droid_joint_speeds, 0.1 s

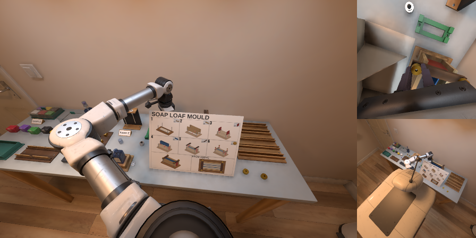R joints -63 97 90 98 83 89 22, 751 123 992, 0 0 -100, 84 54 0, 24. Torso joints 690. Base. Camera 252 8 1487, 73 7 -68, 10 -100 0

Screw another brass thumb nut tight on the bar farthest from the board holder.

[0.00, -0.05, -0.04, 0.00, 0.04, 0.05, 1.63, 0.67, 0.000, 0.000, 0.000, 0.00]
